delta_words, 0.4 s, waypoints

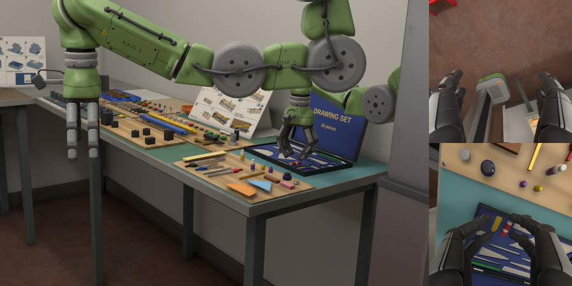R 258 444 1524, 0 100 0, -84 0 54, 31, tips 18 -23 147, 18 24 147, -18 23 146, -18 -23 146. L -243 278 981, 0 100 0, -18 0 98, 126, tips 18 74 147, 18 -74 147, -18 -74 147, -18 74 147. Base. Camera 495, 1 26 96, 100 -3 0

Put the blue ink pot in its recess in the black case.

R left 27 down 2 near 49 ccw 32 open 1t500500500i500500500m500500500r500500500 L right 0 B500500500
